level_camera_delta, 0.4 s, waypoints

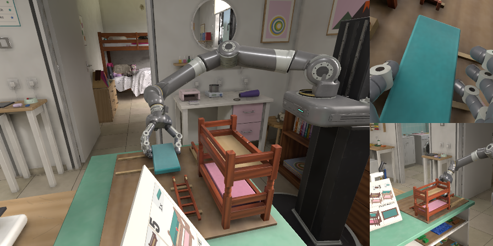R -95 387 710, 17 64 -74, -91 -19 -37, 103, tips 0 -61 175, 30 65 178, 0 65 178, -30 46 179. Base. Camera 438, -1 36 93, 100 2 0

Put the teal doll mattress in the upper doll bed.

R501485498500500500484t500514500i500500500m500500500r500486498
